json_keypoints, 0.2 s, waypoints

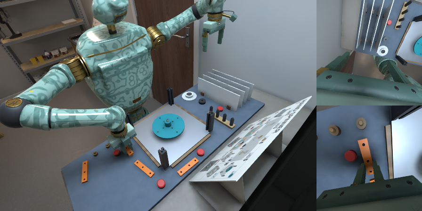R 421 -222 845, 0 0 -100, -2 100 0, 21. L 385 393 1109, 0 0 -100, 0 -100 0, 110. Base. Camera 893 -313 1452, -65 40 -65, 62 78 -13
{"right": {"points": [420.7, -222.1, 964.8, 421.2, -242.3, 844.7, 420.6, -201.6, 844.8]}, "left": {"points": [384.7, 393.0, 1228.6, 384.6, 328.0, 1108.6, 384.4, 458.0, 1108.6]}, "base": [0.0, 0.0, 0.000]}

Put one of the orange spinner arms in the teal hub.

{"right": {"points": [425.1, -190.4, 1007.3, 423.5, -200.1, 887.3, 427.0, -180.4, 887.3]}, "left": {"points": [384.4, 393.2, 1228.6, 384.4, 328.2, 1108.6, 384.3, 458.2, 1108.6]}, "base": [-0.2, 0.0, 0.000]}
